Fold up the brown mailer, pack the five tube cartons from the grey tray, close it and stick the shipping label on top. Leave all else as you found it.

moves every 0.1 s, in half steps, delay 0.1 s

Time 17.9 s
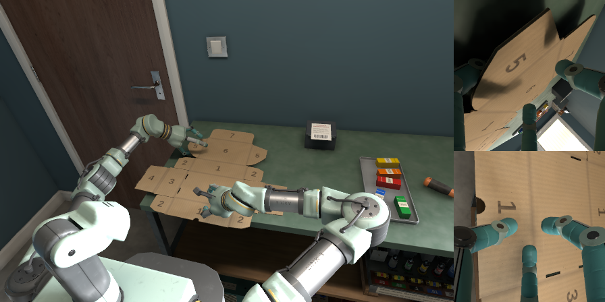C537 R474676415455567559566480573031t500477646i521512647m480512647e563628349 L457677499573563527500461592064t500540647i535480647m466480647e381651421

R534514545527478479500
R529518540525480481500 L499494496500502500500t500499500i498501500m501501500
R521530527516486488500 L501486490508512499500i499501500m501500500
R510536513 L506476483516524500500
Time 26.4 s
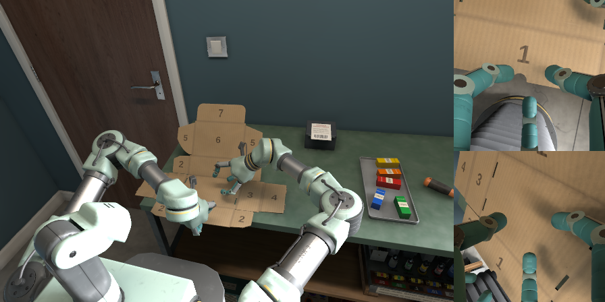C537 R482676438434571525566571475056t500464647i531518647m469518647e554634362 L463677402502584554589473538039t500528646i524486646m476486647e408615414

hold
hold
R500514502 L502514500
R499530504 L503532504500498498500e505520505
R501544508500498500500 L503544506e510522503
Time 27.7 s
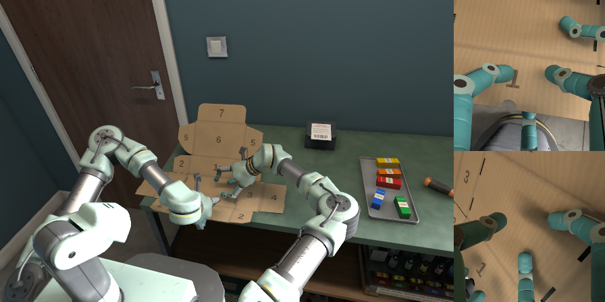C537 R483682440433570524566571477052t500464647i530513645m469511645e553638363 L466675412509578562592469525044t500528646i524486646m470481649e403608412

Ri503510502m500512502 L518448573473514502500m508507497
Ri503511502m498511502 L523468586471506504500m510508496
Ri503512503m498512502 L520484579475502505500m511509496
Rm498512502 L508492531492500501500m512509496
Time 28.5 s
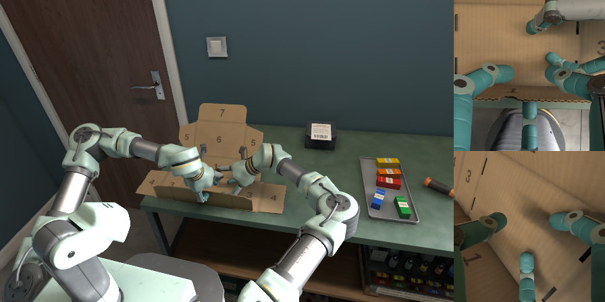C537 R482682440433570525566571477053t500464647i530516646m469515646e553638363 L468668423512587548594475521038t500526646i522487646m475487646e393609414

Rm498515501 L435536491488500502500t500495499i494504498m507503498
Ri505514502m498516501 L435536491488500502500t500503501i504497502m501499502
L439534492488500502500
L458522494492500503500
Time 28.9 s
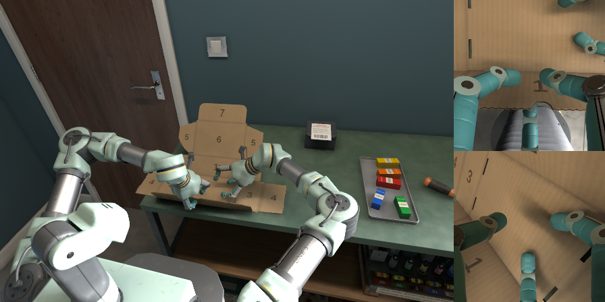C537 R482682440433570525566571477054t500464647i530517646m469516647e553638363 L456674421511590542595478523030t500523646i518489645m478488646e382614417

Ri506514502m498516501 L480510497
hold
Rm498516501 Li501500500
Ri507514502
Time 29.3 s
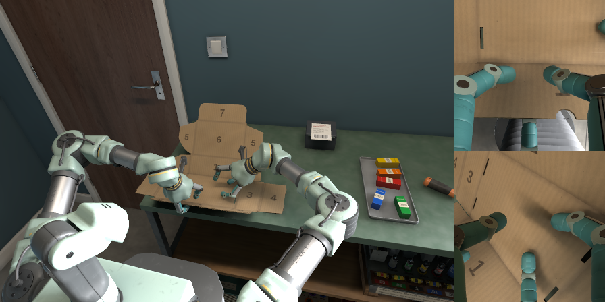C537 R482682440433570525566571477055t500464647i530518646m469517647e553638363 L452677420510591540595479524036t500526646i522487647m477487647e380615417

Rm498517501
Lm500500499
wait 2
Ri507514502
hold
Ri508514502m497517500
hold
Rm497518500
Rm497517501 L500504502506500499500t500499500i497502499m502501500
L497512504519500496500t500495499i493504498m506504498
Ri509513502 L496520503531502492500t500499500i498501500m501501500
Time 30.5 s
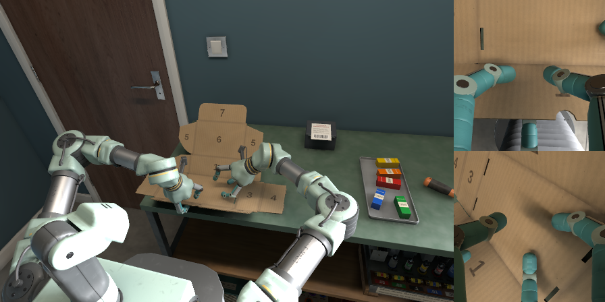C537 R482681440433570525566571477055t500464647i530518646m469518646e553638363 L452677421510590542595478523035t500526646i522488646m478487646e380615417

L496524503538504491500i501499501
L496518501529504492500i503498501
L498510502517502496500
hold
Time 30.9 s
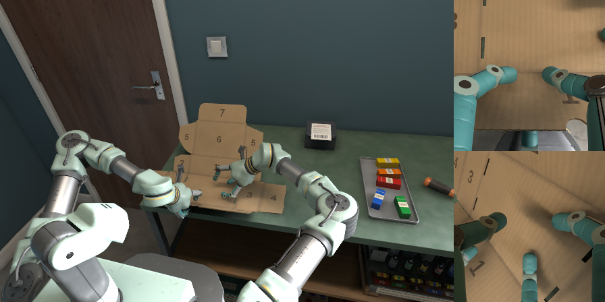C537 R482681440433570525566571477055t500464647i531518646m469518646e553638363 L452680422516580559594470516033t500525646i521488647m479488646e382615417

Ri509513502m496517502
Lt500496500i496503500m503502500
hold
Ri510513502 Lt500496500i496503500m504502500
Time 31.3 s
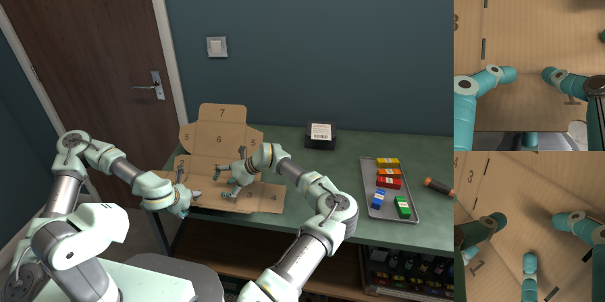C537 R482681440433570525566571477055t500464647i531518646m470518646e553638363 L452681422516579560594469516028t500522646i519489647m481489646e382615417

Lt500496500i495502500m504502500
Lt500496500i495502500
Rm495517502 Lt500496500i495502500m504502500
Lt500496500i495503500m504502500
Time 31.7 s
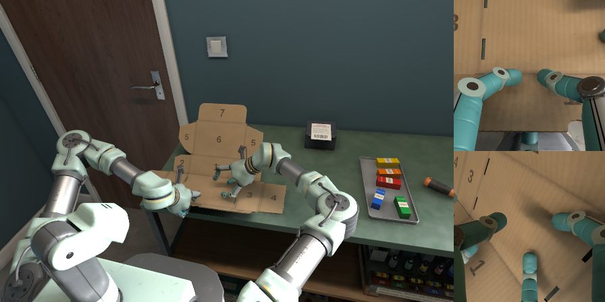C537 R482681440433570524566571477055t500464647i531518647m470518646e553638363 L452681422516579560594469516018t500517646i514492647m484491646e382615417

Lt500496500i495503500m504502500
Lt500496500i495503500m504502500
Rm494517502 Lt500496500i495503500m499500500
Ri510513502 Lt500496501i495503500
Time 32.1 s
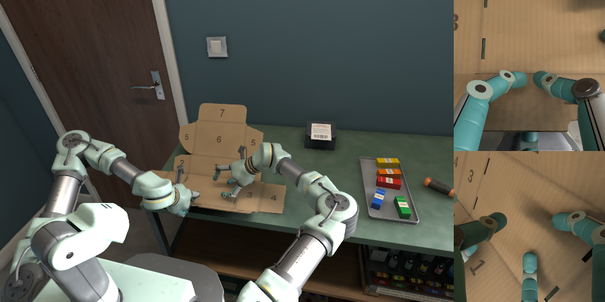C537 R482681440433570524566571477055t500464647i531518647m470518647e553638363 L451681422516579560594469516009t500512646i508495647m486492647e382615417

Lt500496500i495503499
Lt500495500
Rm493518501 Lt500494500
Lt500498499i498502499m502501499
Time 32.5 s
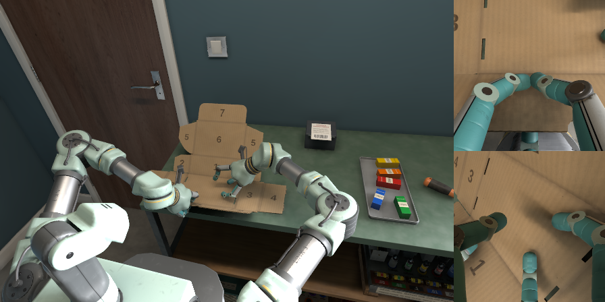C537 R482681440433570524566571477055t500464647i531518647m470518647e553638363 L452681422516579560594469516005t500508647i505496647m485492647e382615417

Lt500496498i494505497m506503498
hold
Rm492517501 Lt500496498m506503498
Ri511513502
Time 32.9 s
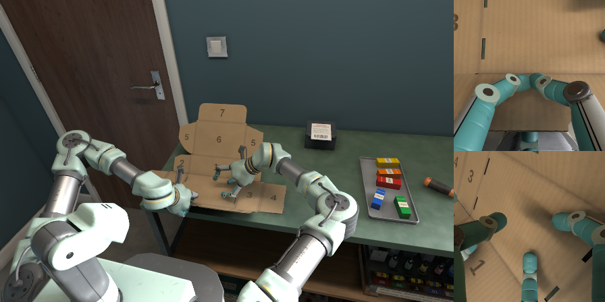C537 R482681440433570524566571477055t500464647i531518647m470518647e553638363 L451681422516579560594469516003t500508647i504496647m487493646e382615417

hold
hold
L501496506485500504500i495504497
L502494512471500508500t500497498
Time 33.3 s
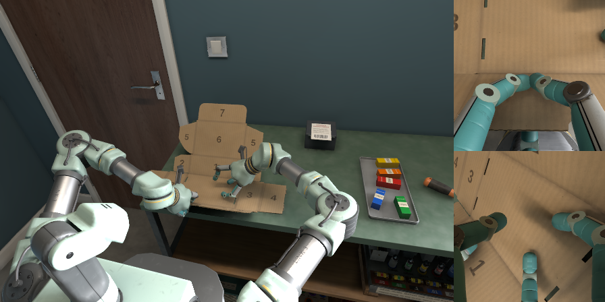C537 R482681440433570525566571477055t500464647i531518647m470518646e553638363 L451681422516579559594470516003t500508647i504496647m487493646e382615417

Ri511512502m491517502 L504492517460500511500
R502518498 L504494517458500511500i495503497
R502506498 L506494519456500510500
R502490500498502498500 L506494519456500510500
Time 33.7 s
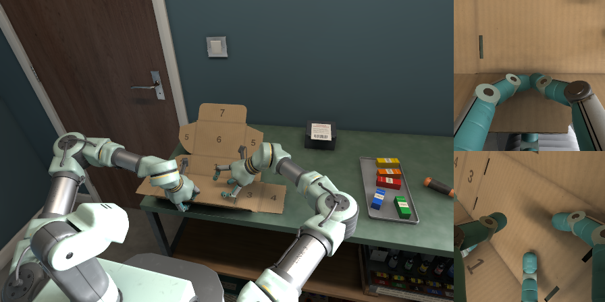C537 R482681440433570524566571477056t500464647i531519647m470519647e553638363 L452680424509593535596483523003t500508647i504496647m487493646e379617417

R500474500498504498500 L506494519458500511500t500497498i496503497
R506466497498506500500t500502500i501502501m497504501 L504494517458500511500
R543468484497512508500t500504499i492492498m506491498 L502494514458500511500
R587474469498522514500t500507498i484486495m514483495 L503496510458500509500t500497498
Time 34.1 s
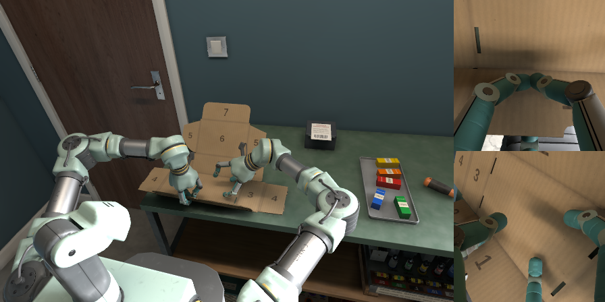C537 R484677440434570526565571473065t500466647i536524648m466526648e555635361 L453680427502600508597496526004t500509646i505497647m486492647e382619418

R618484461496528518500t500510497i482486494m518483494 L501508506467500508500
R624488462495530520500t500499501i499498500m500497500 L502524500473500506500i495501498
R624492476493530519500t500495502i504502502 L498536498477500507500
R620494496493530519500 L496542497479500505500t500497498
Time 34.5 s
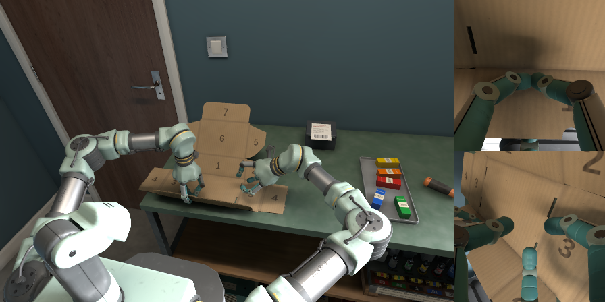C537 R507674434432563537549577460045t500469646i527516646m474515646e567639345 L453682428498599490597505526006t500510647i506500646m486492647e386621419

R592500539493530521500 L497538496485500504500
R555504568493530519500 Lt500493497i491499497m508505497
R520504561496522514500 Lt500489496i485502493m513508494
R504500531 Lt500487494i483504491m514509492
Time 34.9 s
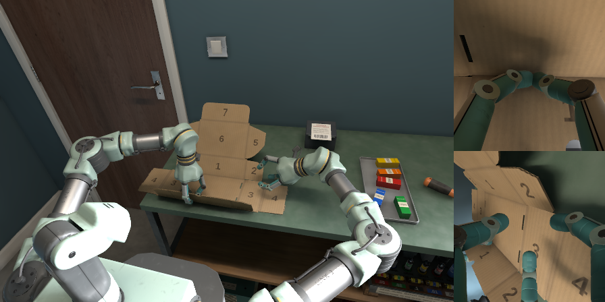C537 R520675444432556546532580449051t500466647i529517647m471517647e567643346 L454684428497599484597507525004t500510646i507501646m489493646e387623419

Li483505491
Lt500488494
hold
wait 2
R505518521498504502500
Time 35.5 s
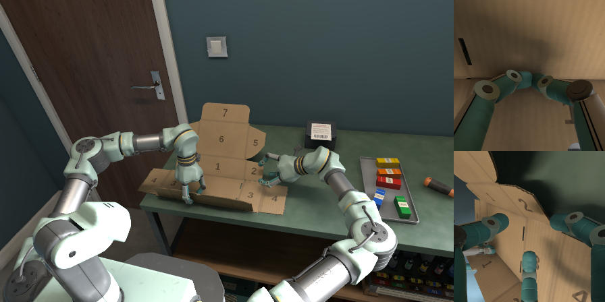C537 R520675444432556548530581449051t500466647i529517647m471517647e567643346 L454684428497599485597507525003t500509646i507500646m489493646e387623419

R509534542496510503500e475514539 Le508514503
R490534543 Lt500487494i482506491
R466514530498506502500
R447500517
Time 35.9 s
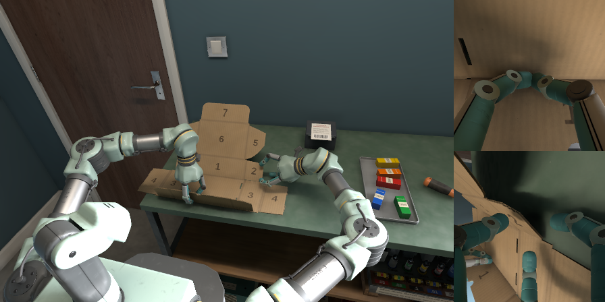C537 R521679450433556549527580446051t500466647i529517647m471517647e564645350 L454684428497599485597507525003t500509646i507500646m489493646e387623419

R442496508
R454490482
R468486455
R484486455
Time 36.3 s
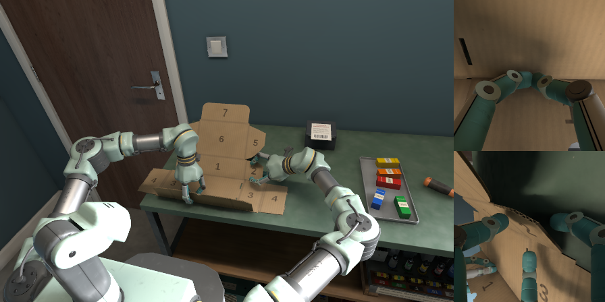C537 R511679451433556550526580446051t500466647i529517647m471517647e564644350 L454684428497599485597507525003t500509647i507501647m489493646e387623419

hold
R495496493
hold
hold
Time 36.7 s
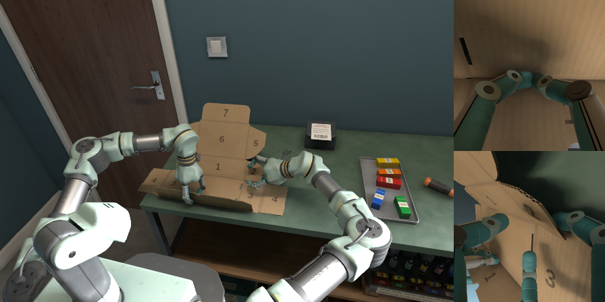C537 R510678446434556550526580446052t500466647i530517647m471517647e565644348 L454684428497599485597507525003t500509647i507501647m489493646e387623419

R482482481500498500500
R465468463500496500500i498500500
R445462458500492500500
R434468469500486500500i497499499
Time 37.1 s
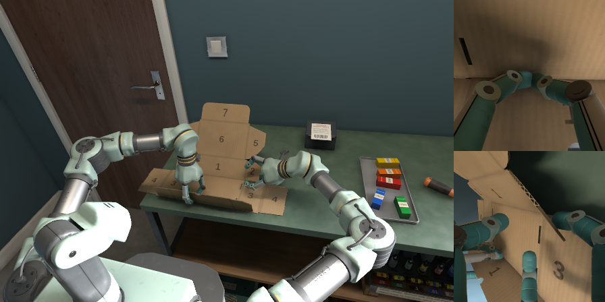C537 R506675442433556549527580446053t500466647i532517647m471517647e566642347 L454684428497599485597507525003t500509646i507500647m489493646e387623419

R425480490500480500500i496499499
R420488507500476500500
R426502526498476500500
R441510534500480500500i497499499
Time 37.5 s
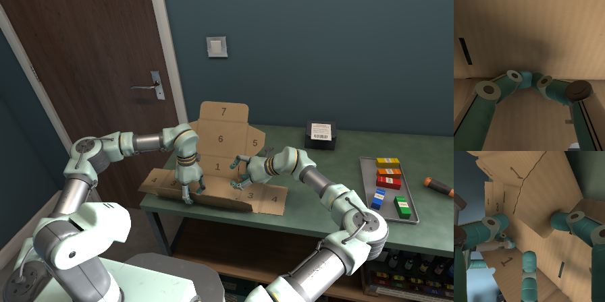C537 R492672441427556539535580451052t500466647i529518646m471517647e562640354 L454684428497599485597507525003t500509647i507501647m489493646e387623419

R486504512500492500500
R535492478500504500500i499499500
R573482453500512500500e547486438
R578482448502510498500t500505500i498498501m503498500
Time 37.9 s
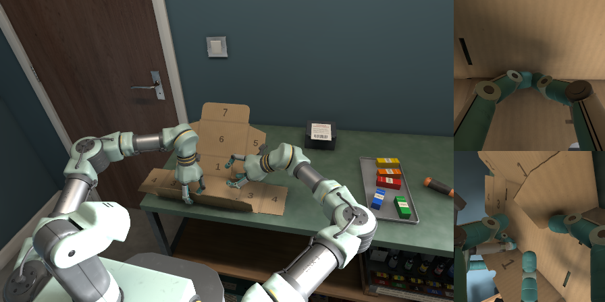C537 R495672440426556538535580451050t500466647i527516646m471517647e563640352 L454684428497599485597507525003t500509646i506501647m489493646e387623419

R556490457513498496500t500513500i491494501m510494500
R533498466521486493500m510494500
R518506470530478490500t500513500i490494500m511494500
R514506472532474490500t500506500i495497500m505497500
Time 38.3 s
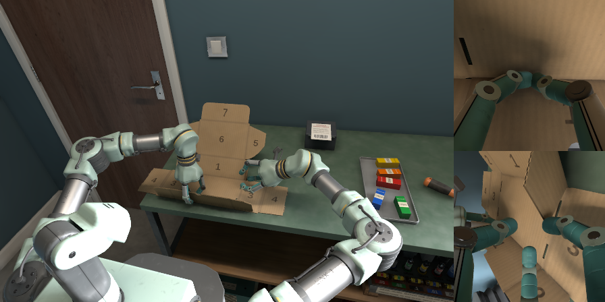C537 R503671433426554540540583462027t500479647i519511647m480511647e569641343 L454684428497599485597507525003t500509646i506501647m489493646e387623419

R514506472532474488500t500505500i495497500m505497500
R514504472530474488500t500502499i497498499m503498499
R514504472532474488500t500506498i493496497m507496497
R514504472532474490500t500501500i499499500m502499500
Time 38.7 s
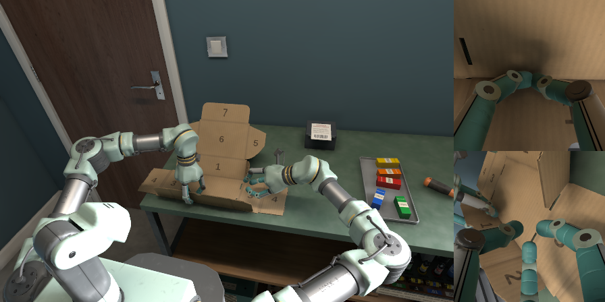C537 R506672428424552539551585487015t500485646i513508646m486508646e571645338 L454684428497599485597507525003t500509646i506501647m489493646e387623419

R514506472532474490500t500499501
R514504472532474488500
R514506472532474488500
R514504472532474488500
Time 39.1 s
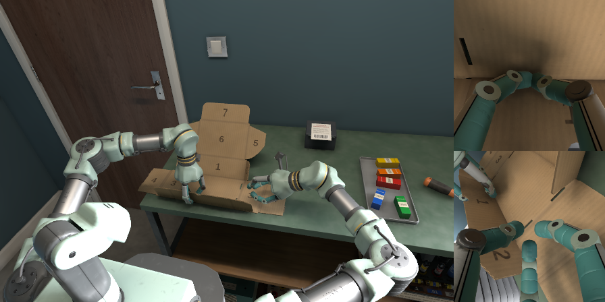C537 R509673423421549536557581513015t500484647i513508647m486508647e573648333 L454684428497599485597507525003t500509646i506501647m489493646e387623419

R514506472530474490500
R514504472530474490500
R514506472532474488500
R514504472532474488500
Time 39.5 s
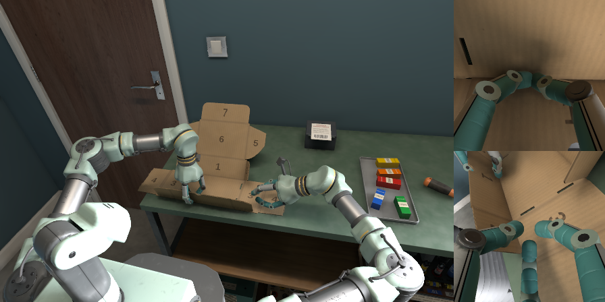C537 R512675417419548533558572538016t500484647i514508647m486508647e574651329 L454684428497599485597507525003t500509646i506501647m489493646e387623419

R514504472532474488500
R514506472532474488500
R514506474532474488500
R512506471530474490500
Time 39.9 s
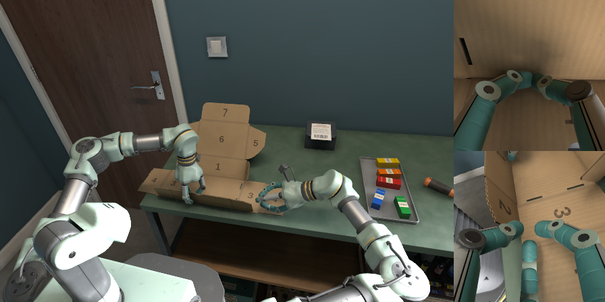C537 R515676412417548529555557561016t500484647i514508647m486508647e575652326 L454684428497599485597507525003t500509646i506501647m489493646e387623419

R507504467528476490500
R496504457523480491500
R473504442515486494500e512494459
R454504433
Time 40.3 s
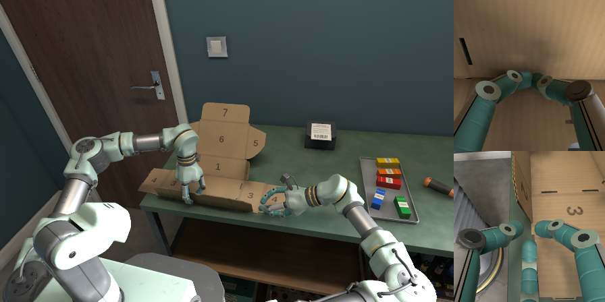C537 R515677406416548526549545575016t500484647i514508647m486508647e576653322 L454684428497599485597507525003t500509646i506501647m489493646e387623419

R434500453
R429498486
R457498537
R492498572
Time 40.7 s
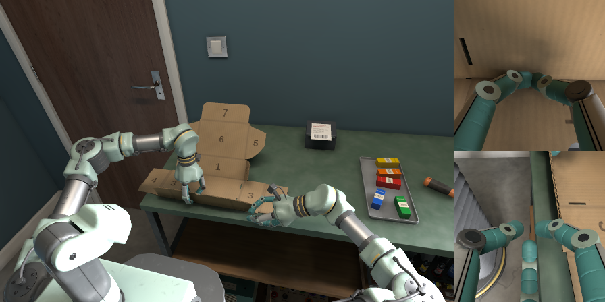C537 R504678401416549525548544576015t500484647i513507646m486508647e577652320 L454684428497599485597507525003t500509646i506501647m489493646e387623419

R502490593
R487480595 Lm512507493
R456476585i501502501
R438480572500500498500t500496500i505503501m497502500
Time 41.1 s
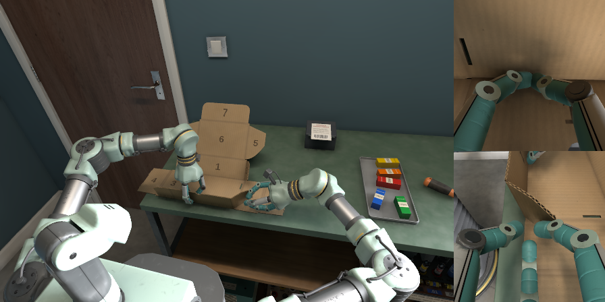C537 R502675417416548524548544576015t500484647i513507646m486508647e572653336 L454684428497599485597507525002t500508646i506500647m489493646e387623419

R440488553498496488500t500490499i512507500m491505500
R457494535495490475500i514508500
R472498525493486465500t500492500i509505500
R477502519493484461500t500495501i502501500
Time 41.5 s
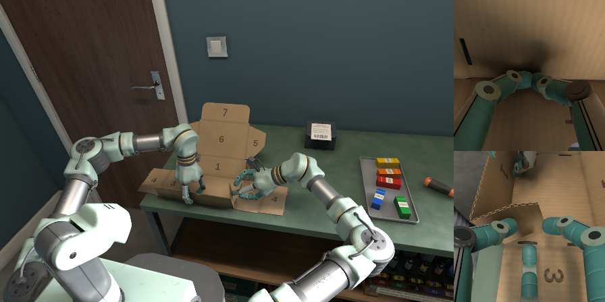C537 R495675425420557520548541577034t500476646i523514646m479512647e567650346 L454684428497599485597507525003t500508646i506500647m489493646e387623419

R479504519493484459500t500496501
R474504517493484461500i498499500
R454504514494488471500e448454558
R440504508496492483500e455470546
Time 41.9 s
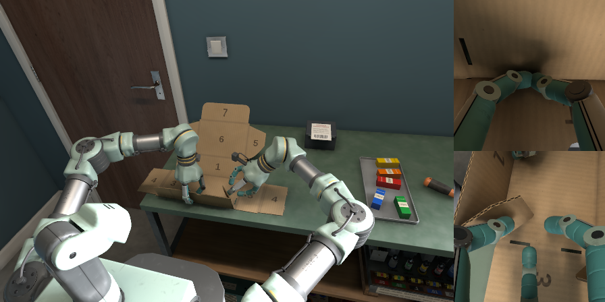C537 R490676428436577508549532581037t500473646i523513646m477513647e556637360 L454684428497599485597507525003t500508646i506500647m489493646e387623419

R471500502499498492500e479486521
R519494494t500499500
R556488489
R568486489t500495500i504502500m496503500
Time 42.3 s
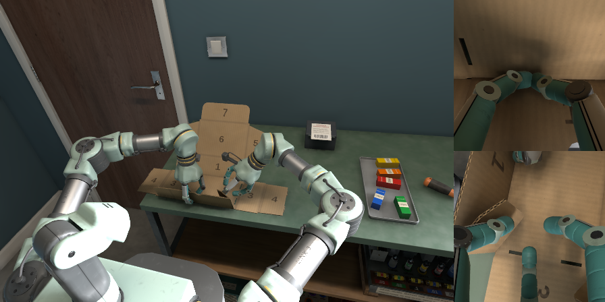C537 R490676428439579507549531581037t500472646i523513646m477513647e556635360 L454684428497599485597507525003t500508646i506500647m489493646e387623419

R573484484t500493500i505503500m495503500
R578480478
R582476475t500499500
R578478476
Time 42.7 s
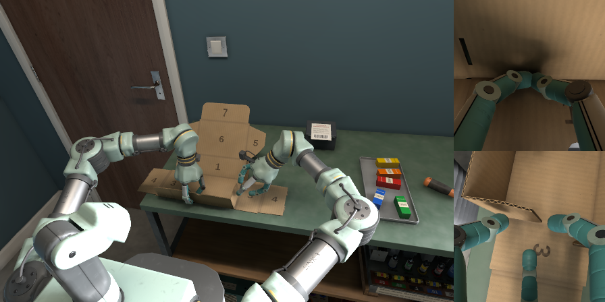C537 R503673425439579508549531581048t500466646i527516646m473516647e560634355 L454684428497599485597507525003t500508646i506500647m489493646e387623419

R551484483t500502500
hold
R502496498
hold
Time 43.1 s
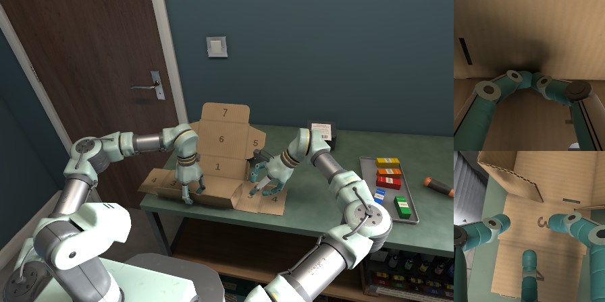C537 R511671423439579508549531581048t500468646i528516646m473516647e563633350 L454684428497599485597507525003t500508646i506500647m489493646e387623419

hold
R513494490503514506500t500496500i504502500m496502500
R529490480506526513500
R544486472508536517500
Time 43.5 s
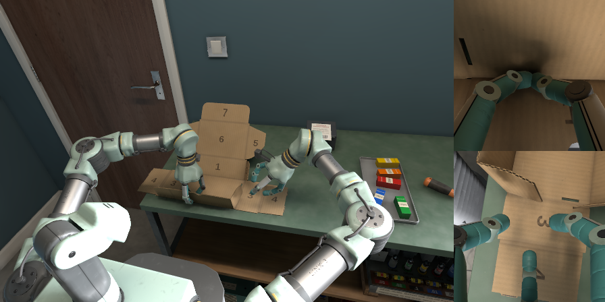C537 R514670422437576513554531578053t500465646i530517647m470517647e567634345 L454684428497599485597507525003t500508646i506500647m489493646e387623419

R544484470508538517500 L495514493
R544486472508540517500 L497496496496504503500
R544490476508538517500 L498474500496508503500
R545496478510538517500 L500452502
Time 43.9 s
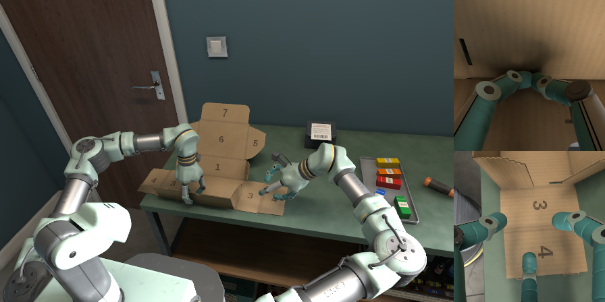C537 R523668417435568533568534564056t500464646i531518647m469518647e574639329 L454683428495598483597509523002t500508647i506500647m489493646e388622419

R547502480510538517500 L501440504t500491496i487504493m508506496
R549506480510538517500 L500456502
R545512484508536517500
R534538488506530515500e509522445 L496496499500500500500
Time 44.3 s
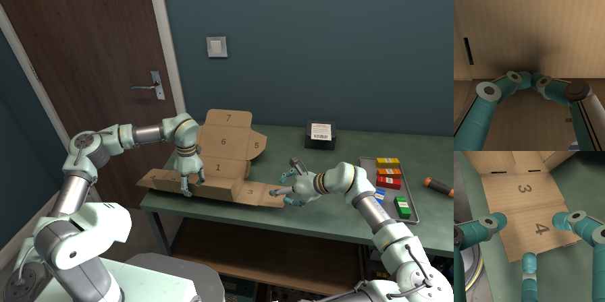C537 R531669415437559550577538551056t500464646i531518647m469518647e578643318 L454675429495598483597509522002t500508647i506499647m489493646e390617417

R517558494505522511500e505524466
R485550510e500516500
R454524524 L498502498
R433502535 L496516497
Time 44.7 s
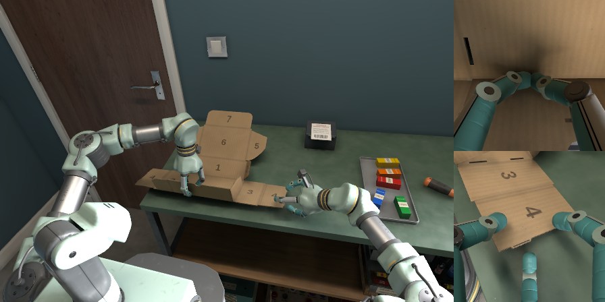C537 R531677416441554559580542542056t500464646i531518647m470518647e579647312 L454675429495598483597509522002t500508647i506499647m489493646e389617417

R431498533 L497532496
R451498522 L495546493
R476496511 L497548494m509506495
R494484503 L497540494
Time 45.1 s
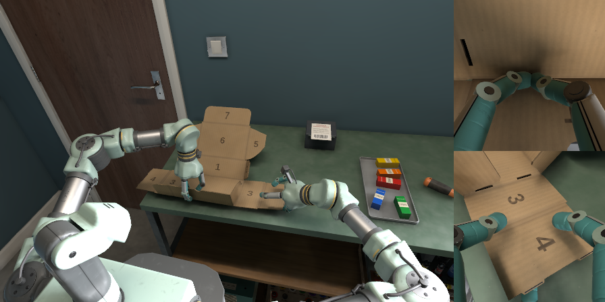C537 R522677421441555559581542542056t500464646i531518647m469518647e578646318 L454682428495598483597509521003t500508647i506499647m489493647e389621419

R500472502 L499530496
R500472502 L497520496t500491495i486505492m509506494
L497520496t500490495i485506492m511507494
Lt500489494i484507490m512508492
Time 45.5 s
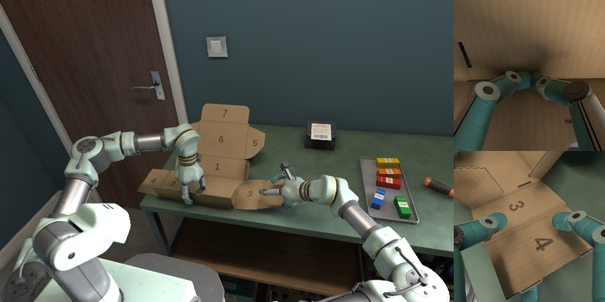C537 R522674421441554559580542542057t500464646i531518647m467518647e578645319 L454684428495599485597508522002t500508646i506499647m489492646e388623419

Li483507490m513508492
R498498500 L497520496t500489494
R496492499m502500499
R487462506505490505500
R478428515509480511500
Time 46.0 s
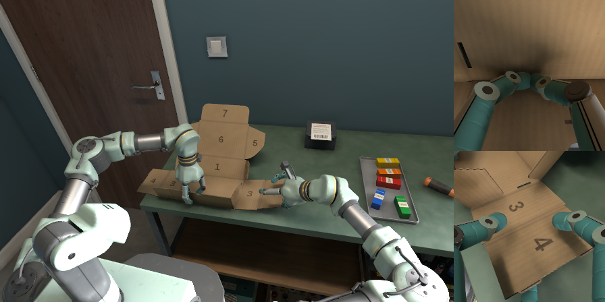C537 R522672421439553559580542543057t500464646i531518647m468519647e577645319 L454684428495599485597508522002t500507646i506499646m489492646e388623419

R469412522514472516500m503499499
R461414523514470518500
R454426524513468520500
R450436524513468520500
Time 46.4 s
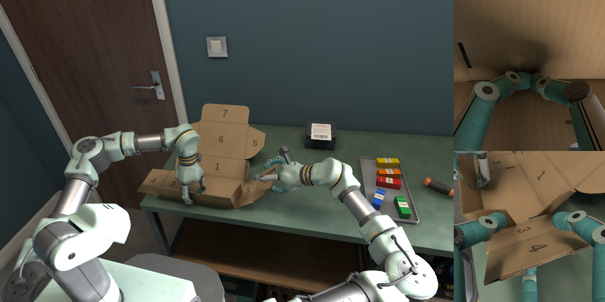C537 R515657425424542550565546561057t500464646i531518647m468519646e575645328 L454684428495599485597508522002t500507646i506499646m489492646e388623419

R444448525513468522500m503498500
R440456524513470524500m503498500
R434468525512474528500m503498500e467528562
R432480525512478532500
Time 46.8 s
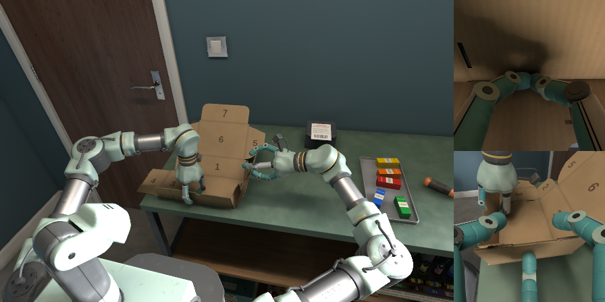C537 R505648429411525537545549575056t500464646i531518647m469518646e570649340 L454684428495599485597508522002t500507646i506499646m489492646e388623419

R435492521512482534500
R445504519512484534500m502500500
R468518510509490523500
R494530501504496513500m500500501
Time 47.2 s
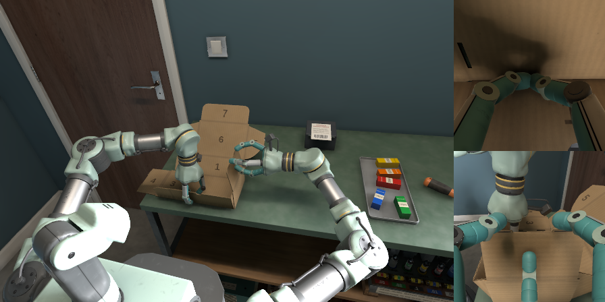C537 R495648433404505528526550582054t500464646i531518647m472516646e564658348 L454684428495599485597508522002t500507646i506499646m489492646e388623419

R509538495501500506500m499501501
R511538495500500502500m496502501
R504528499498500488500m496503501
R498514500494500473500m495503501
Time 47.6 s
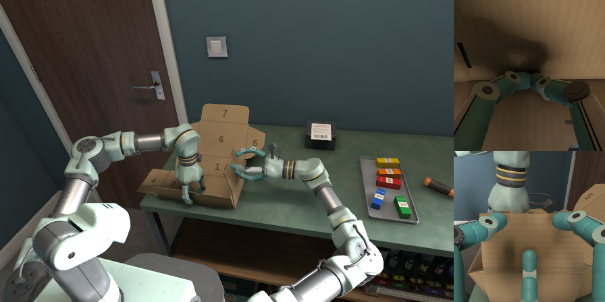C537 R497654432404504528526550583053t500464646i531518647m473516646e564662347 L454684428495599485597508522002t500507646i506499646m489492646e388623419

R494504501489500462500m494503501
R492504501487500460500m494503501
R492504503489500460500m494503501
R490504501489500460500t500499500m498501500
